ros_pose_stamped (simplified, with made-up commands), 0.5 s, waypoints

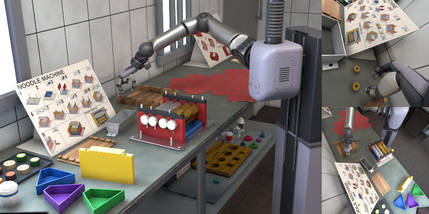R 549 -400 101, -1 0 -100, 99 -15 0, 28, tips 12 19 104, 20 60 105, 5 59 106, -8 34 55. Base. Camera 867 1461 714, -23 -91 -35, -97 26 -3
pose: {position: {x: 0.5490, y: -0.4003, z: 0.1007}, orientation: {x: -0.757, y: -0.653, z: 0.003, w: 0.001}}
gripper: {position: 0.0279}
thumb: {thumb_x: 0.0124, thumb_y: 0.0191, thumb_z: 0.1043}
index: {index_x: 0.0200, index_y: 0.0597, index_z: 0.1054}
middle: {middle_x: 0.0051, middle_y: 0.0594, middle_z: 0.1056}
ring: {ring_x: -0.0082, ring_y: 0.0339, ring_z: 0.0552}
base: {forward: 0.0000, left: 0.0000, turn_left: 0.000}

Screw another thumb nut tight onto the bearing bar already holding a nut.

pose: {position: {x: 0.5488, y: -0.4017, z: 0.0647}, orientation: {x: -0.744, y: -0.669, z: 0.001, w: 0.001}}
gripper: {position: 0.0280}
thumb: {thumb_x: 0.0124, thumb_y: 0.0185, thumb_z: 0.1043}
index: {index_x: 0.0200, index_y: 0.0607, index_z: 0.1054}
middle: {middle_x: 0.0051, middle_y: 0.0605, middle_z: 0.1056}
ring: {ring_x: -0.0082, ring_y: 0.0340, ring_z: 0.0544}
base: {forward: -0.0001, left: -0.0001, turn_left: 0.000}
